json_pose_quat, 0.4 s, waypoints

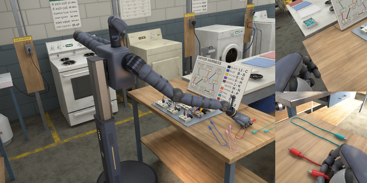R 645 -618 -12, 49 16 -86, 30 -95 0, 0, tips 18 35 106, 19 57 107, 7 43 67, -10 40 60, -21 40 54. L 319 432 271, -6 -34 -94, -99 17 0, 14, tips 17 -27 106, 17 -67 108, 6 -44 74, -10 -40 66, -22 -39 60. Base. Camera -617 -1501 865, 44 82 -38, 86 -50 -8
{"right": {"position": [0.645, -0.618, -0.012], "rotation": [0.042, -0.952, -0.147, -0.265], "gripper": 0.000, "thumb": [0.018, 0.035, 0.106], "index": [0.019, 0.057, 0.107], "middle": [0.007, 0.043, 0.067], "ring": [-0.010, 0.040, 0.060], "little": [-0.021, 0.040, 0.054]}, "left": {"position": [0.319, 0.432, 0.271], "rotation": [0.132, 0.635, -0.753, 0.112], "gripper": 0.014, "thumb": [0.017, -0.027, 0.106], "index": [0.017, -0.067, 0.108], "middle": [0.006, -0.044, 0.074], "ring": [-0.010, -0.040, 0.066], "little": [-0.022, -0.039, 0.060]}, "base": [0.000, 0.000, 0.000]}

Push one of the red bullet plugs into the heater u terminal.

{"right": {"position": [0.649, -0.618, 0.054], "rotation": [0.042, -0.957, -0.186, -0.217], "thumb": [0.019, 0.051, 0.097], "index": [0.022, 0.042, 0.098], "middle": [0.006, 0.044, 0.064], "ring": [-0.010, 0.041, 0.057], "little": [-0.021, 0.041, 0.052]}, "left": {"position": [0.320, 0.432, 0.271], "thumb": [0.016, -0.027, 0.107], "ring": [-0.010, -0.040, 0.065], "little": [-0.021, -0.040, 0.060]}}
